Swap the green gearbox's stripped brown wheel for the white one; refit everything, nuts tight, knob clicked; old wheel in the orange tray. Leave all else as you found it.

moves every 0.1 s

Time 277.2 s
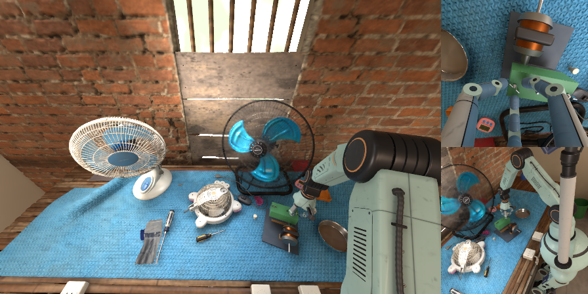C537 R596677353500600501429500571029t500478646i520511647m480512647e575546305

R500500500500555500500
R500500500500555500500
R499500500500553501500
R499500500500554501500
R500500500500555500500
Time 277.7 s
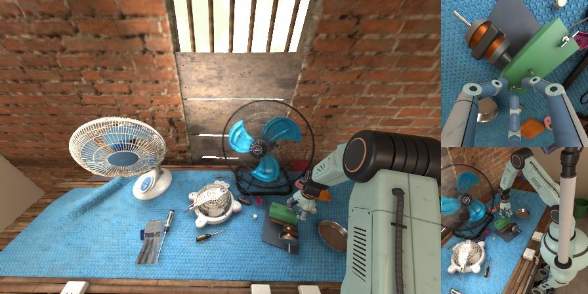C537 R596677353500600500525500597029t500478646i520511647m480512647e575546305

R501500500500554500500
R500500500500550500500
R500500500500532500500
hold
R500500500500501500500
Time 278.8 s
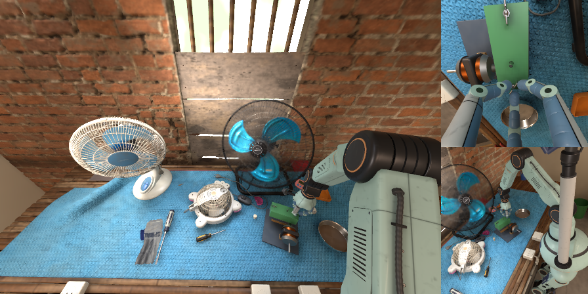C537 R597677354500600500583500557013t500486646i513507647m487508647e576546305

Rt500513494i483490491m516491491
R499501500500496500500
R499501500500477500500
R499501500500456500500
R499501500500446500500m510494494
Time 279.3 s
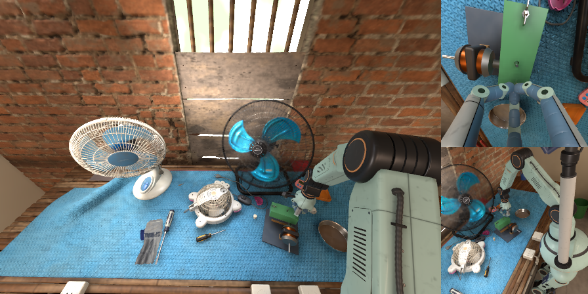C537 R597677354500600501560500580000t500491644i505504644m493504643e576546306

R499501500499444500500t500508496
R499501499499446500500
R499501499500446500500
R499501499500445500500
R500501499500445500500
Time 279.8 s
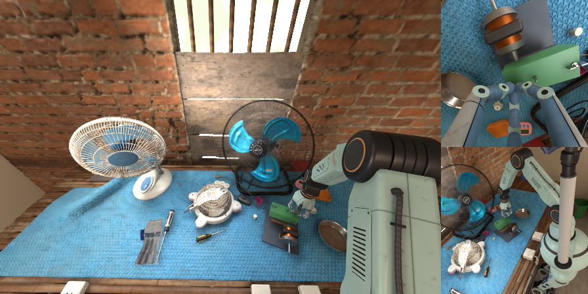C537 R596677354500600500461500592000t500491644i505504644m494504643e575546306

R500501499500444501500
R500501499500445500500
R500501499500444500500
R500501499500445500500
R501501500500444500500
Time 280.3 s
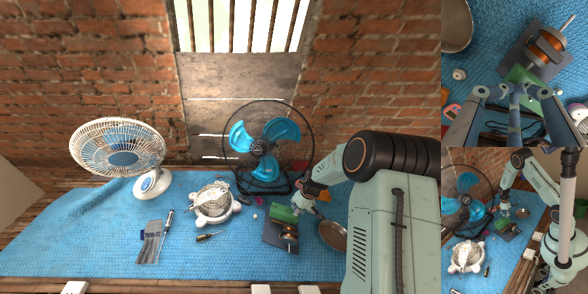C537 R596677353500600500401500512000t500491644i505504644m493503643e575546305

R501501500500444500500
R501501500500445500500
R501501500500448500500
R501501501500468500500
R500501501
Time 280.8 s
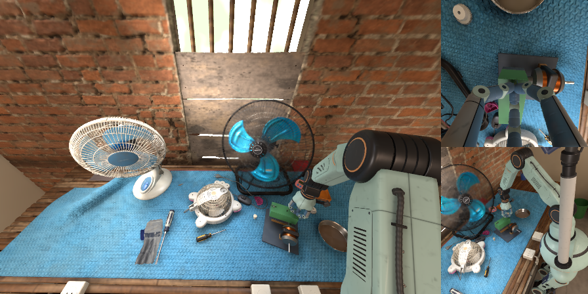C537 R596677353500600500429500430000t500492644i505504644m494504643e575546305

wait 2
R501500502t500504498i495496497m505497497
Rt500499500i499500500m501500500
Rt500498500i502501500m498501500
R501501502501503500500t500496500i504501500m496502500
R501501502501522500500t500490501i510504501m492504501
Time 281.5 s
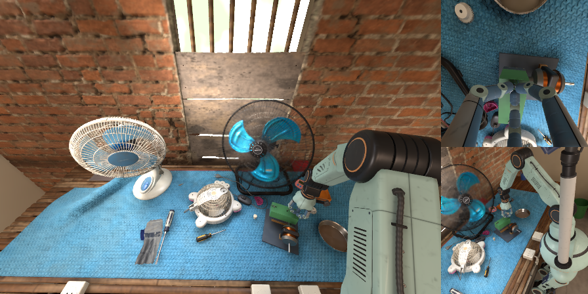C537 R596677353500600500426500433005t500488644i507507644m491506644e575546305

R501500501500543500500t500490502i513505502m489505502
R501500501500553500500t500492501i515505502m488505502
R500500501500554500500t500496501i507503501m489503502
R500500500500554500500i502501501m492502502
R500500500500555500500t500499501m499500501
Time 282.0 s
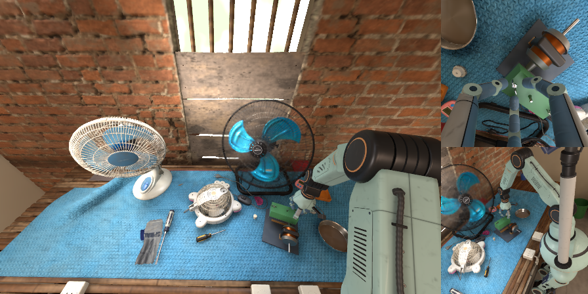C537 R596677353500600500403500526032t500478646i521512646m477513647e575546305

R500500500500554500500m502499500
R500500500499555500500t500499500m504499499
R500500500499554500500
R500501500500554500500
R500501500500555500500
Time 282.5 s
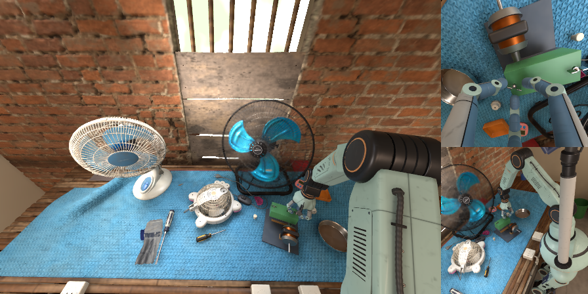C537 R596677353500600500474500597030t500477646i520512647m480512646e576546305

R500500500500553500500
R500500500500554500500
R500500500500554500500
R500500500500555500500
R500500500500551499500
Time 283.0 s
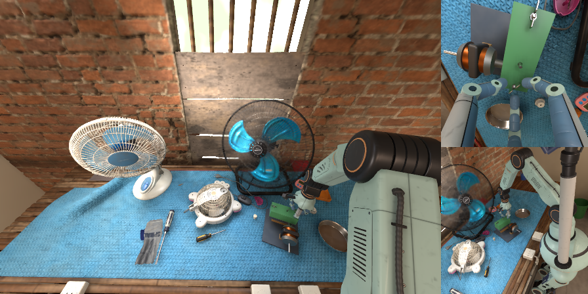C537 R596677353500600500569500572030t500477646i520512647m480512646e576546305

R500500500500532500500
R500500500500511500500
hold
hold
R500500500500501500500t500505500i495497500m504497500
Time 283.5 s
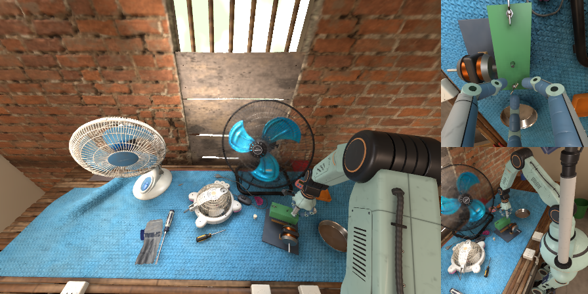C537 R596677353500600500581500558029t500477646i520512647m481512646e575546305

R501500501500502500500t500511500i490494500m509494500
Rt500511500i490494500m509494500
Rt500503499i495497498m504497499
Rt500503500i497498499m503498500
R500500500500497500500t500503499i495497498m505497498
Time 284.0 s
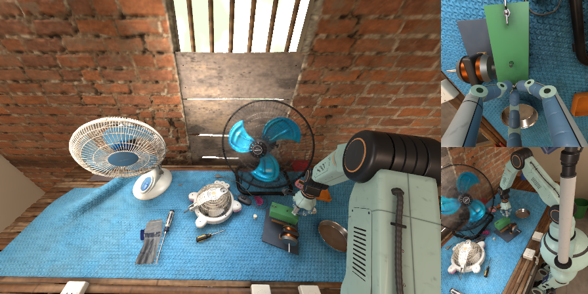C537 R597677354500600500582500557010t500487646i511506646m488507646e576546306

R500500500500477500500t500509497i489494495m511494495
R499500500500456501500t500512494i484491490m515491490
R499500500500447501500m512493492
R499500499500445500500t500510495i489490492m510494494
R499500499500444500500t500509495i491490493m510494494
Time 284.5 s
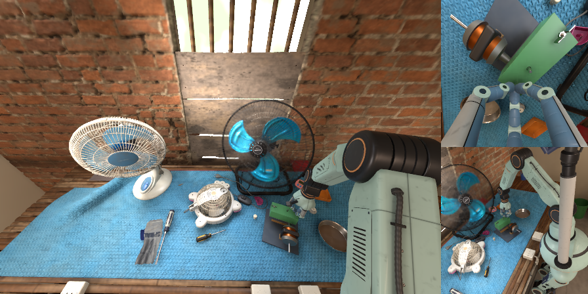C537 R596677354500600500511500599000t500492645i505506644m494504644e576546306

R499500500500445500500i491490494
R499500500500445500500t500508496i492490494m509494494
R500500499500446500500t500507496i492491494
R500500499500446500500i493491495m508495495
R500500499500445500500t500506497i494492496
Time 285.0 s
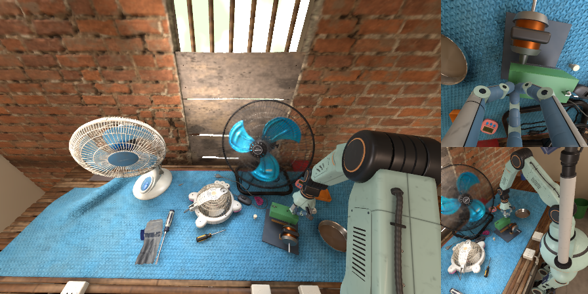C537 R596677353500600500420500560000t500491645i506505645m494504644e575546306

R500500499500444500500i495492496m507496496
R500500499500445501500
R501500499500445501500t500505497i496492496m506496496
R501500499501445500500m505497497
R501500500501444500500t500505498i497493497
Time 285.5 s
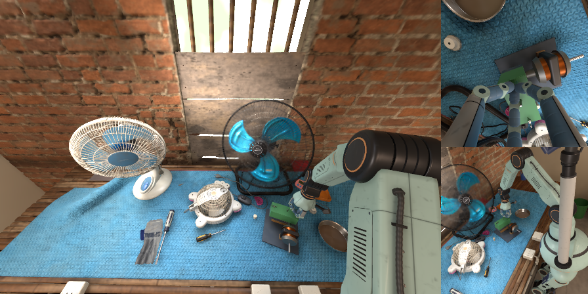C537 R596677353500600500409500460000t500491645i506505645m494504644e575546305

R501500500500449500500
R501500500500469500500t500506497i496492496m506497497
R500500501500489500500m505497497
Rt500505497i498493497m504497497
Rt500504498i498493498m503498498
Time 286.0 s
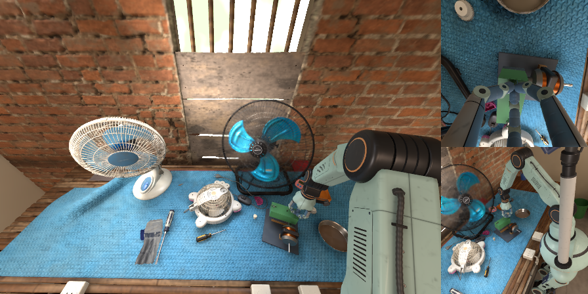C537 R596677353500600500431500428001t500491646i507505646m494504644e575546305

Rt500503499i499495499
R501500501t500501500i499498500m501499500
R502500502t500499500i501500500m499500500
Rt500497500i503501500m497501500
R501500502500504500500t500495500i505502500m495502500
R500500501500523500500t500489500i513505500m488505501
R500500500500544500500i515505500m486506501
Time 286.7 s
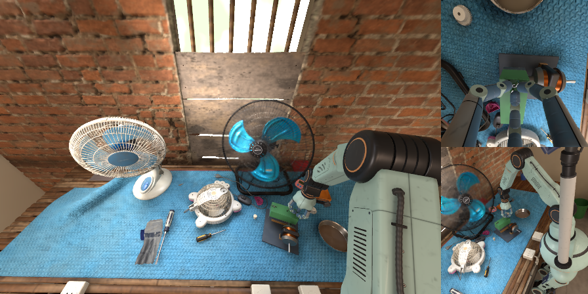C537 R596677353500600500421500439013t500485646i511509646m489508645e576546305

R500500500500553499500t500493501i511503501m486506502
R500500500500554499500i504501501m491504501
R500500500500553500500i499500501m500500501
R500500500500554500500m503499500
R500500500500555500500m504498500
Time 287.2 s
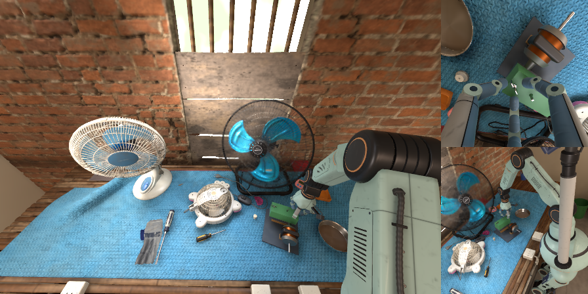C537 R596677353500600500407500537031t500478647i520512647m478512647e575546305

R500500500500553500500
R500500500500554500500
R500500500500555500500
R500500500500554500500
R500500500500554500500
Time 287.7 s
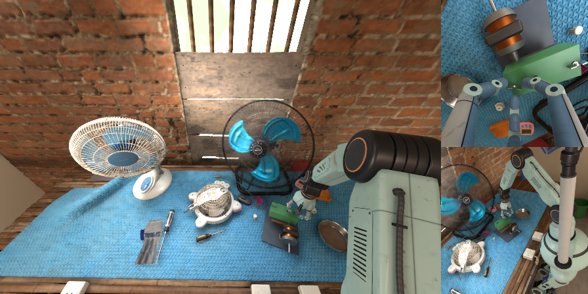C537 R596677353500600500483500599029t500478647i519512647m480511646e575546305

R500500500500555500500
R500500500500553500500
R500500500500554500500
R500500500500551500500
R500500500500531500500
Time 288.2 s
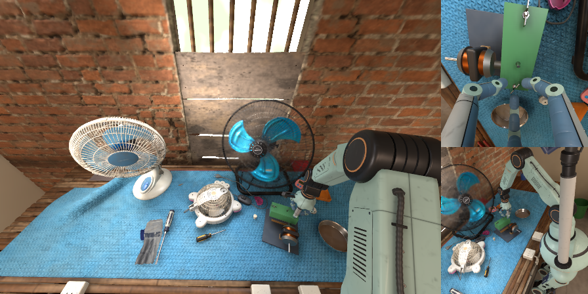C537 R596677353500600500569500572029t500478647i519512647m480511646e575546305

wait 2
R500500500500500500500
hold
Rt500506500i495496500m505497500
R501500501500496500500t500511500i490494500m510494500
R502501502500493501500t500505500i497498500m504498500
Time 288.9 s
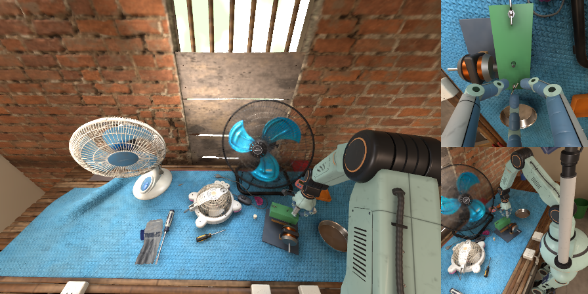C537 R596677353500600500580500560020t500483647i516509647m484509647e575546305

R501501501500494501500t500505498i493496497m507496497
Rt500503500i496498500m504498500
Rt500505498i494496497m505497498
R500500500500497500500t500508496i490494494m510495495
R500500500500478500500t500511494i485491490m514492491
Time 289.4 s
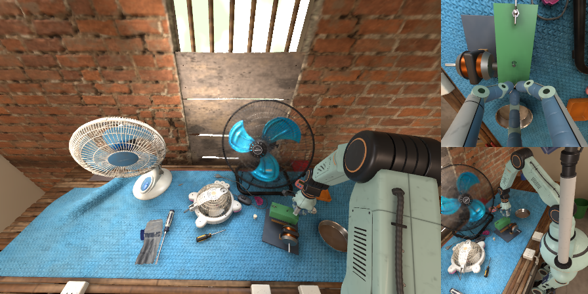C537 R597677354499600500575500566004t500490645i508506645m492505645e576546305

R499500500500457500500i488492492m511493492
R499500500501449500500i490492494m509494494
R499500500501448500500t500509495
R499500499500448500500i491492494
R499500499500447500500m510494494
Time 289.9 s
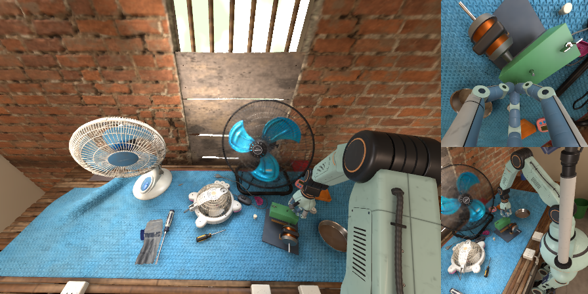C537 R596677354500600500493500600000t500492644i506505644m494504643e576546306

R500500499500447500500
R500500499500447500500
R500500500500447500500
R500500500500448500500
R500500499501447500500
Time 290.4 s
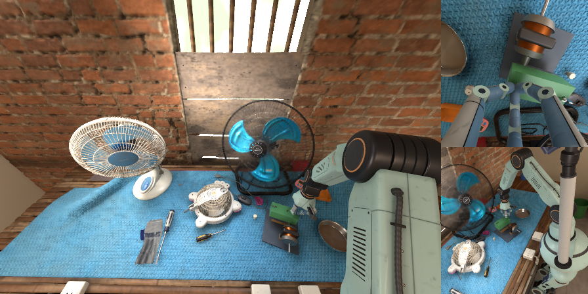C537 R596677354500600500417500556000t500492644i506505644m494504643e575546306

R500500499501446500500
R501500500500446500500i491491494
R501500500500447500500
R501500500500448500500
R501500500501451500500
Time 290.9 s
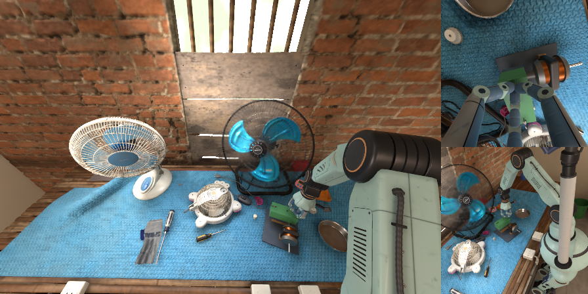C537 R596677353500600500413500450000t500492644i506505644m494504643e575546305

R500500500501469500500
hold
R500500501500498500500
Rt500510495i491490493
hold
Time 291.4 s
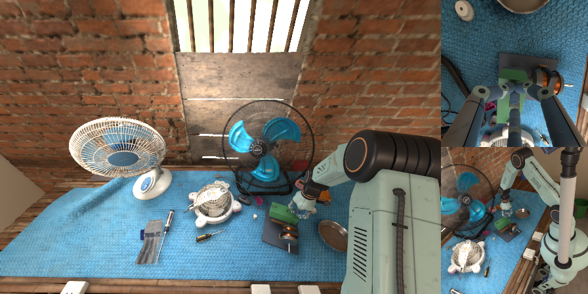C537 R596677353500600500431500428000t500492644i506505644m494504643e575545305

Rt500507496i493493495m507495495
R501500502t500502499i498497499m503498499
R501499502t500499500i501501500m499501500
Rt500497500i503501500m497501500
R501500502500505500500t500495500i504502500m496502500
R501501501500524500500t500489501i511504501m489505501
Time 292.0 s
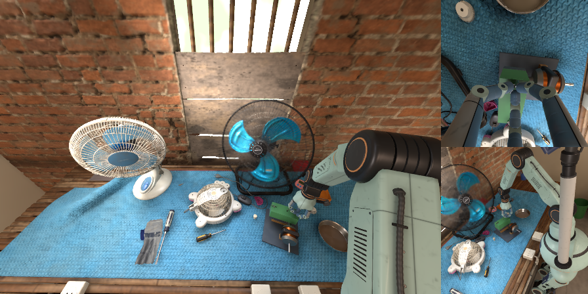C537 R596677353500600500428500430006t500489645i508508645m492507644e576546305

R501500500500543500500i513504501m486505502
R500500500500552500500t500493501i511504501m485505502
R500500501499555500500t500497501i504502501m488503502
R500500500499555500500t500498501m496501501
R500500500500554500500i499499501m502499501
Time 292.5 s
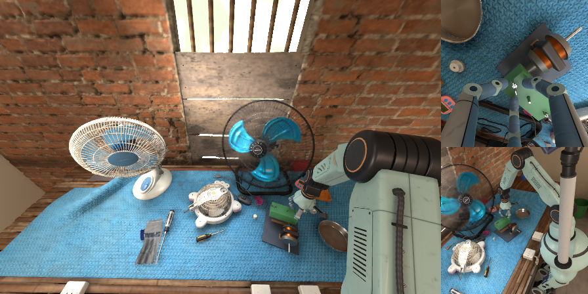C537 R596677353500600500401500517032t500478646i520512646m476513646e576546305

R500500500500554500500m505498500
R500500500500554500500
R500500500499554500500
R500500500499555500500
R500500500500554500500
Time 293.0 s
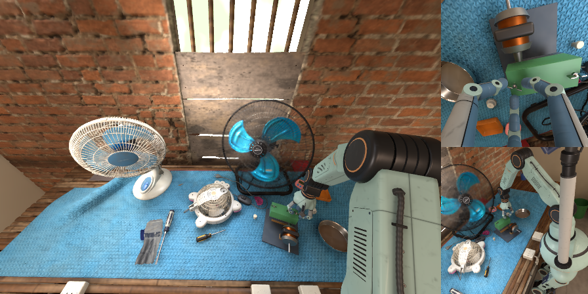C537 R596677353500600500464500593029t500478647i519511647m480511647e576546305

R500500500500554500500
R500500500500554500500
R500500500500554500500
R500500500500554500500
R500500500500551500500
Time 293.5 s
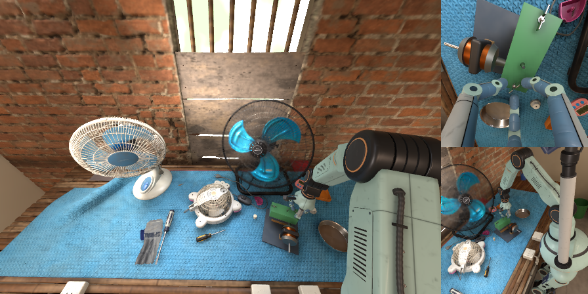C537 R596677353500600500562500579029t500478647i519511647m480511646e576546305

R500500500500532500500
R500500500500510500500
hold
hold
R500500501500495500500t500511500i490495500m510494500
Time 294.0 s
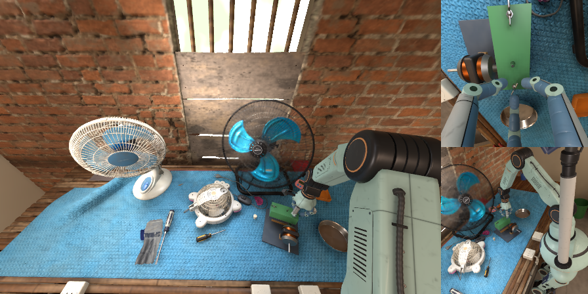C537 R596677353500600500581500558029t500478647i519511647m480511646e576546305

R501500501500492500500t500503499i495497498m504498499
R501500501500494500500t500504500i496498500m503498500
Rt500505500i495497500m505498500
Rt500504501i497498501m503498501
R500501500500496500500t500505500i496498500m504498500
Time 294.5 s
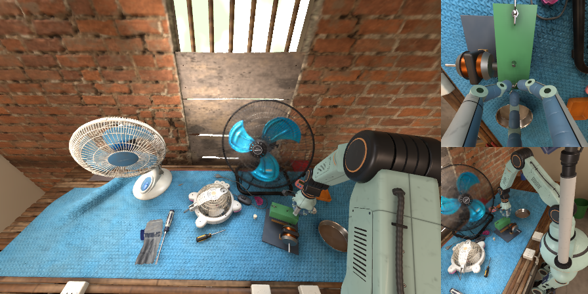C537 R597677354500600500576500565011t500487647i512507647m488507647e576546305

R500501500500478500500t500504498i495497497m505497497
R499500500500458500500t500509496i488493494m511494494
R499500500500449500500t500501500i499498499m501499500
R499500500500447500500t500502499i498497498m501500500
R499500499500447500500t500505497i495494496m505497497
